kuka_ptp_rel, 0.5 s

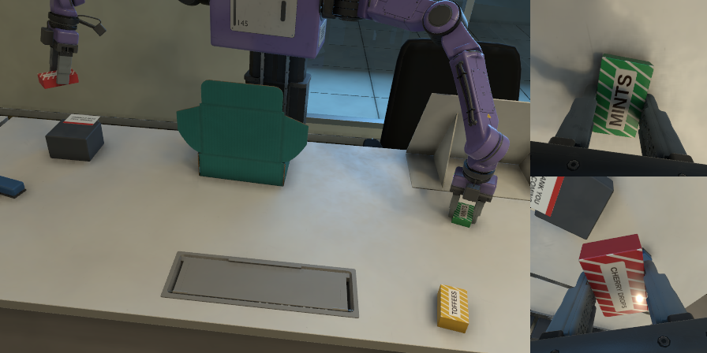R joints 154 56 17 102 -55 -76 86, 524 -424 1006, 20 -16 -97, 62 78 0, 49. L joints 101 62 25 58 -34 -64 -14, 441 628 756, -8 2 -100, 17 99 0, 44. Torso joints 744. Base. Camera 1515 374 1483, -81 -20 -55, -27 96 4

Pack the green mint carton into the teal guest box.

R: PTP_REL {A1 -0.16, A2 -0.04, A3 0.05, A4 -0.09, A5 -0.01, A6 0.08, A7 -0.05}
R: GRIP(46.9)
L: PTP_REL {A1 19.27, A2 6.84, A3 -5.01, A4 11.82, A5 -9.65, A6 -9.15, A7 11.42}
L: GRIP(41.8)
